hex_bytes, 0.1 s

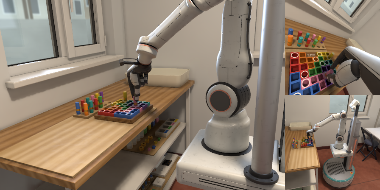R -53 332 1174, -3 100 8, -33 -8 94, 6, tips 22 48 177, 22 88 178, 9 64 89, -14 61 79, -32 60 72. Base. Camera 426, -1 27 96, 100 5 0

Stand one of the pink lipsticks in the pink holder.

8008067EB800800800ED18008008008018157FF800800800800800800800800800800800800
